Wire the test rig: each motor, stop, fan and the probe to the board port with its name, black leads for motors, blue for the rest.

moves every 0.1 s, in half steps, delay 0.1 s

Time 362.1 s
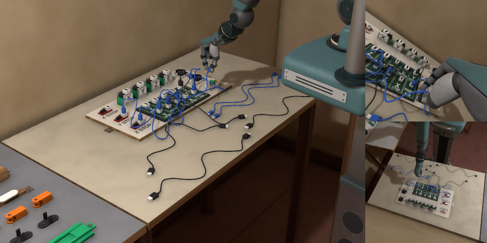C529 R520680672496600500436497577002t515533624i517557625m506545566e565546628

R423498581508484493500t502508498
R422496583510484494500t502509498i501492497m500500499
R424496584510486494500t502510498i501491497m500500498
R425498582510486494500t501511497i501490496
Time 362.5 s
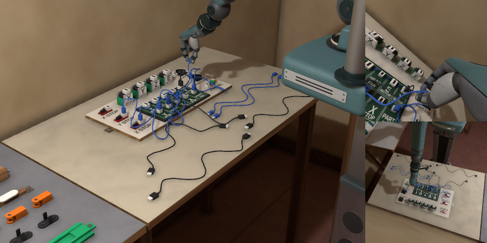C529 R504680689501600505428497569002t517534624i516557625m506545565e561554632

R425500582508486493500t501512496i501489496m500500498
R428518575508486493500i502488496
R439546563507488495500
R459564544506492497500
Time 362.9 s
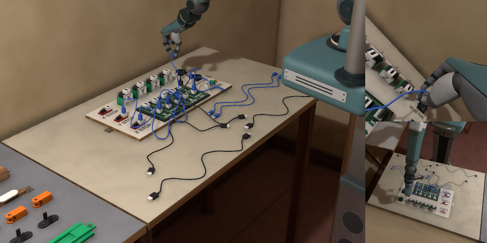C529 R489682705506599511421498562001t517534624i516557625m506545563e556567637

R478562524504496500500
R493544510
Rt501510497i501490496
R500504500t501506499i501493498
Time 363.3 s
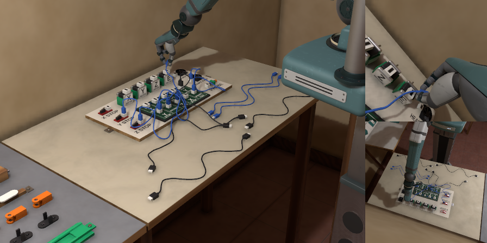C529 R485692710507599513420498559001t517534624i516556625m506545563e553583640

Rt501505499i501495498m500500501
Rm500500502
hold
hold
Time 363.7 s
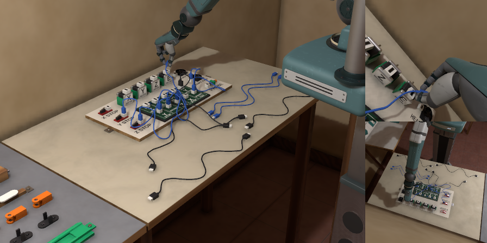C529 R485693710506599513420497560002t517533625i516557625m506545564e553583640

hold
R504510502
R506520506501500498500
R504520505506492497500
R500514504511484492500
